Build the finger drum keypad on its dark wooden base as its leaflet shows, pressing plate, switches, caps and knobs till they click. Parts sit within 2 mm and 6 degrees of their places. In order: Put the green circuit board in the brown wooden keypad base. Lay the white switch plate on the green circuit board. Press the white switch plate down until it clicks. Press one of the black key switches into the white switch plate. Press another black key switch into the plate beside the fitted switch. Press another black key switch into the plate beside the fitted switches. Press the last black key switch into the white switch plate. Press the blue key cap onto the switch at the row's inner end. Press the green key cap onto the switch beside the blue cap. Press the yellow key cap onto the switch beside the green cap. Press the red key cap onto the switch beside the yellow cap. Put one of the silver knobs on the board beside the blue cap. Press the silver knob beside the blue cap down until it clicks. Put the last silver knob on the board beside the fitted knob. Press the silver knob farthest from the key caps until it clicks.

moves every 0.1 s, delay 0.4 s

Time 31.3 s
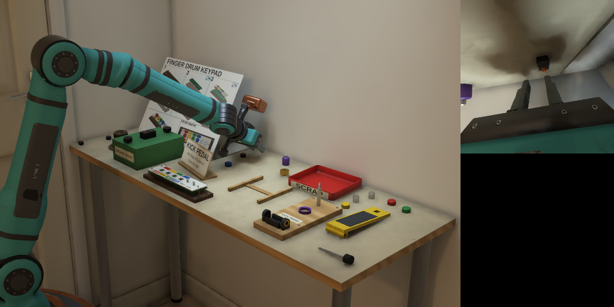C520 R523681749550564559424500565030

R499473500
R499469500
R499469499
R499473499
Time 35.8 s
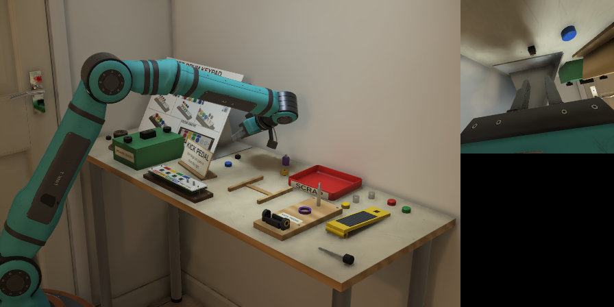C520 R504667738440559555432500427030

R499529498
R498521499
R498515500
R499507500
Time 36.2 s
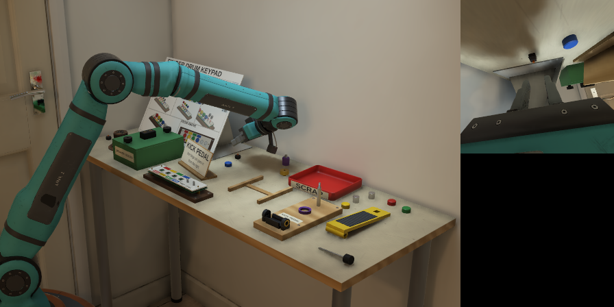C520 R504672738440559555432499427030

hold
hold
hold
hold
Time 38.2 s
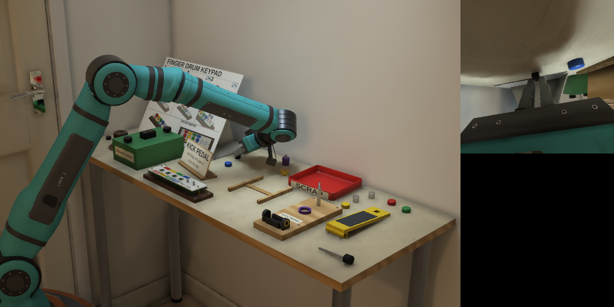C520 R504680738441558556431500427011

R485466478500519500500
R484472475500521500500
R484476474500522499500
R484481475500522500500
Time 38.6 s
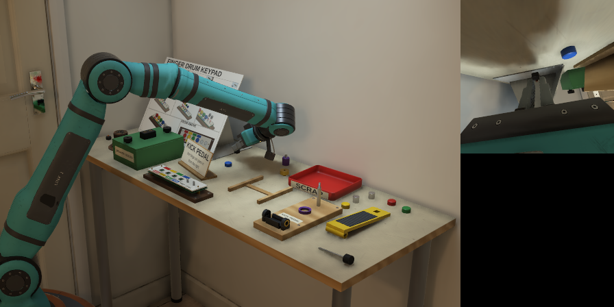C520 R503672735444559559427500431011

R484484476500522500500
R484487476500522500500
R484488476500521499500
R484489476500522499500
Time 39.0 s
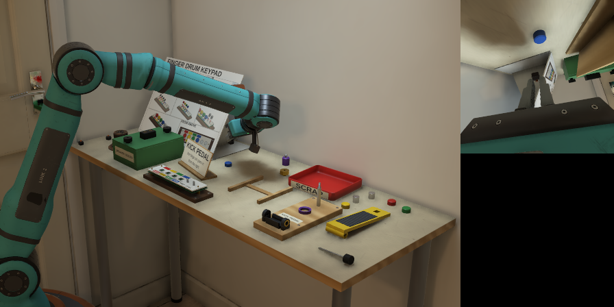C520 R497662726461558571412500452011

R484491476499522500500
R484493476499522500500
R484494476500521500500
R484494476500521499500
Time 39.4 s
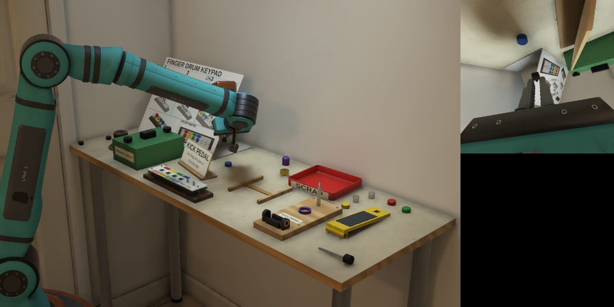C520 R492658718481558579403500477011

R483495476500522499500
R483496476499522500500
R483497476500522500500
R483499475500522500500
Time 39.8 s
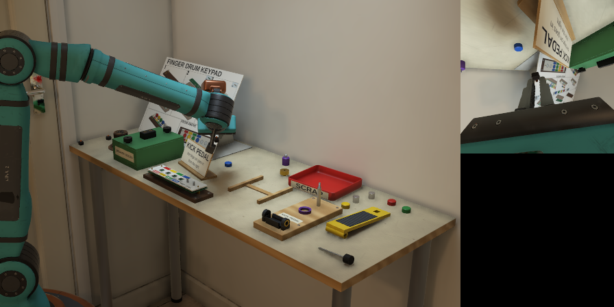C520 R487656709503558581400500504011

R482500474500522499500
R481501473499522499500
R480503472499522500500
R479505470499522500500
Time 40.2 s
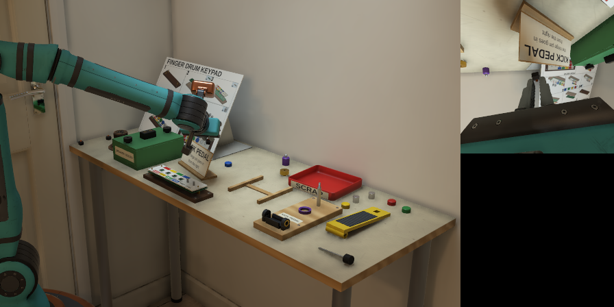C520 R481655701524558578405499530011

R478508468500522500500
R476512467500520499500
R476517467499518500500
R479520471499512500500
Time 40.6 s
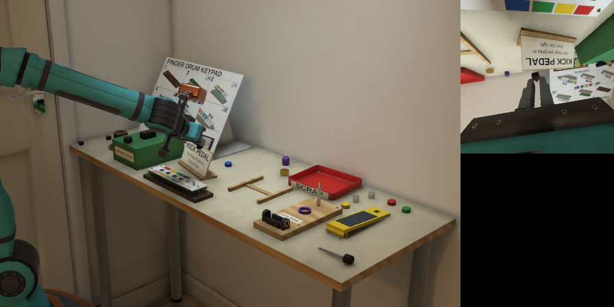C520 R475656691544558568416500555011

R483520477
R490517486500502500500
R495512493
R498506497
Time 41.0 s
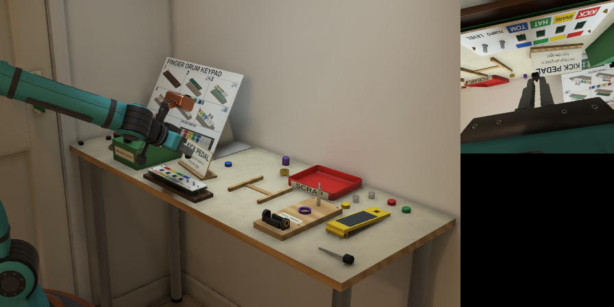C520 R466661680560558556432500573011

hold
hold
hold
hold
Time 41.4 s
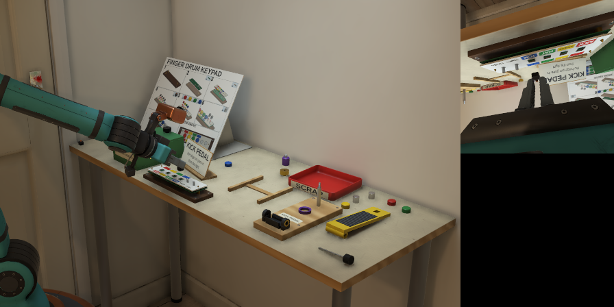C520 R463666675561558554434500575011

hold
hold
R500500499
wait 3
R500504499
R500510498
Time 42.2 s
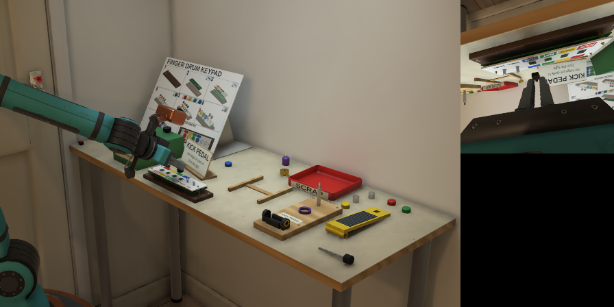C520 R463667675561558554434500575011

R500512498
R500510498
R500507499
R500506499
R499505500
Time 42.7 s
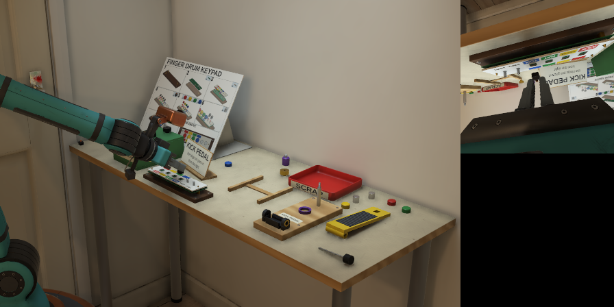C520 R463669675561558554434500575011

R499504500
R499503499
hold
hold
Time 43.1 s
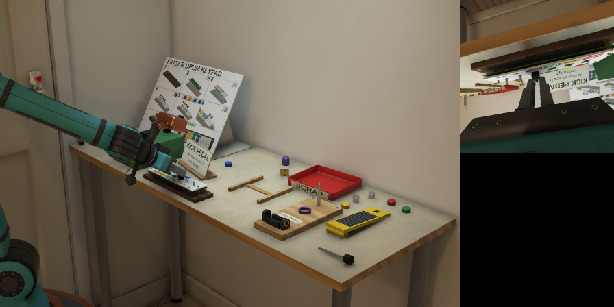C520 R463673674561558554434500575011

hold
R500502500
R501505500
R501508500
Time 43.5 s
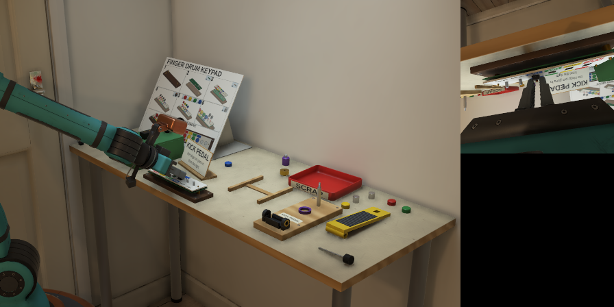C520 R463674674561558554434500575011

R501510501
hold
hold
R501507500
R500504500
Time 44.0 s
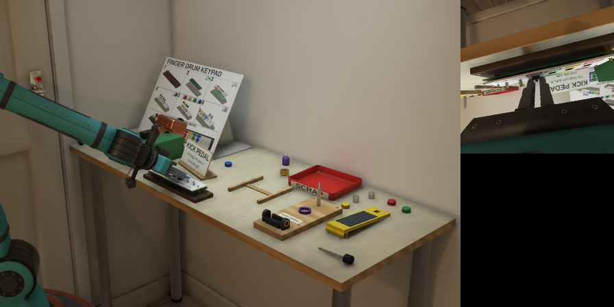C520 R463674674562557554434500575011

R500500499
R500497499
hold
hold
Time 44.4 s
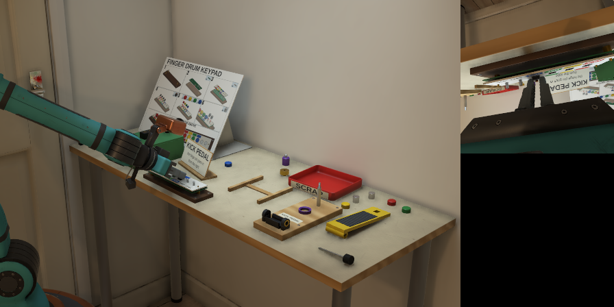C520 R463674674562557554434500575011

hold
R499497499500500499510
hold
R499497499
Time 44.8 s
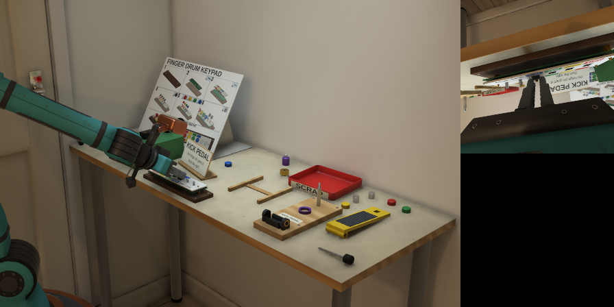C520 R463674674561558554434500575011

hold
hold
hold
R499493501
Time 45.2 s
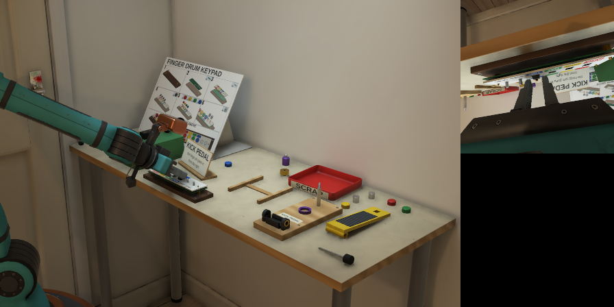C520 R463673674561558554434500575021

R498485503
R495476510500498500500
R490470519500496500500
R483470533500491500500
R477472546500486500500
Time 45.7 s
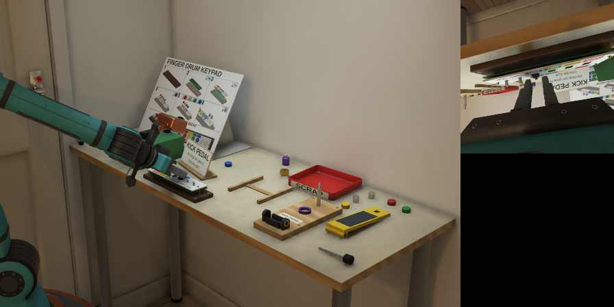C520 R463672675561558554434500575021

R473477554500482500500
R471483558501480501500
R471488557501479501500
R471491555501478500500
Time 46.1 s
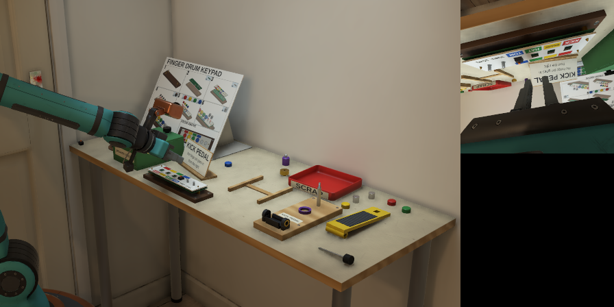C520 R458662685556558559428501569021

R472492553501477500500
R473494551501477500500
R475495549501477501500
R475496548501477500500
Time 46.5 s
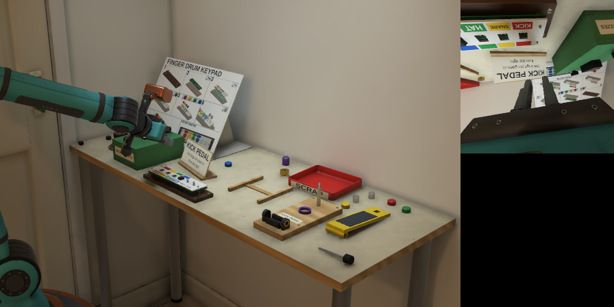C520 R449657705540559570413500549021

R475497547500477500500
R475497546500477500500
R475498545500477501500
R476498546501478501500
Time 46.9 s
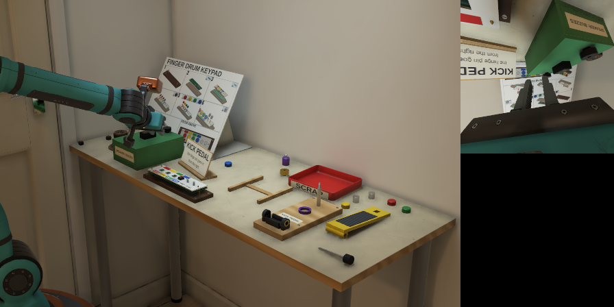C520 R440655723520559578403500524021

R475499546501478501500
R475499547501477501500
R475500547501477500500
R475500549501477500500
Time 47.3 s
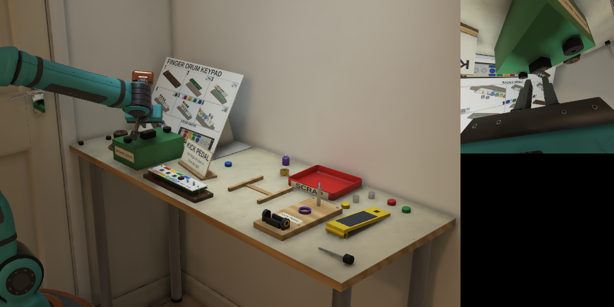C520 R431655740498559580400500497021

R473501550500478500500
R472501552500478501500
R471503554500478501500
R471504556501479501500
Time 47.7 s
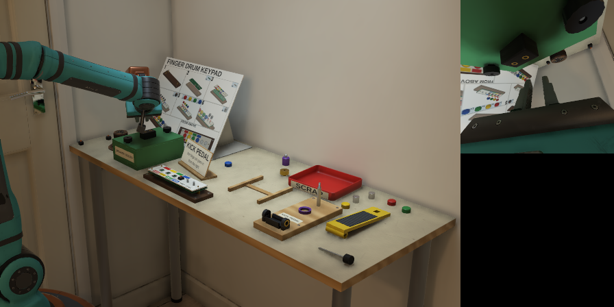C520 R424655755479559578404500473021

R471506557501480501500
R471507556501483501500
R473511553501487500500
R476514548501491500500
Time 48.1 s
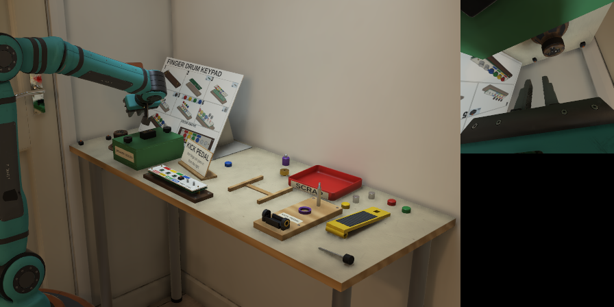C520 R413656776457560567416500446021

R482517538
R487519528
R492516515
R497511506
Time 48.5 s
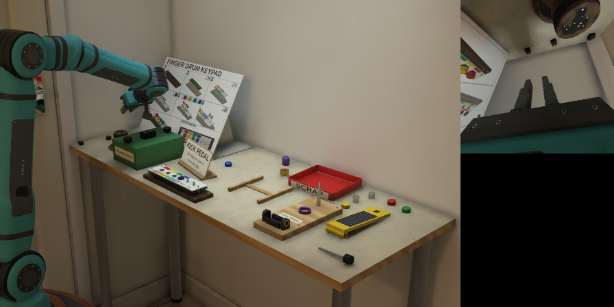C520 R403660795446560559426500432021

R499505501
hold
hold
hold
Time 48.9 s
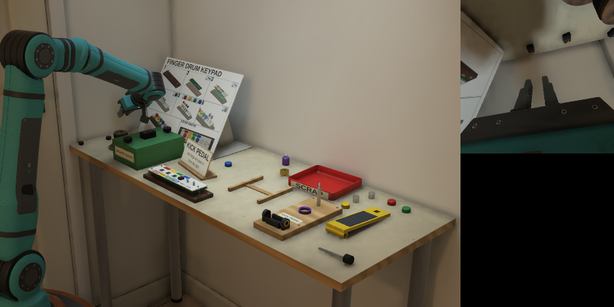C520 R400666803445559558427500431021

R501512498500501500507
R501524497
R501532497
R500528498
R500521498
